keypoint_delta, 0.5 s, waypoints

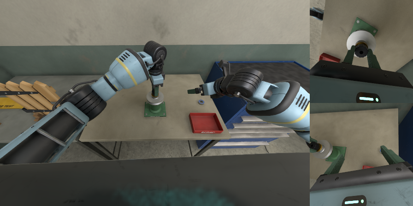R 229 355 390, -22 71 66, 95 0 31, 110. L 1 391 413, 0 100 0, -27 0 96, 36. Base. Head -2 50. Camera 559, 0 77 64, 100 0 0

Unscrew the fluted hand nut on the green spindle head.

R500500500 L499500500498500514506500486 B500500500
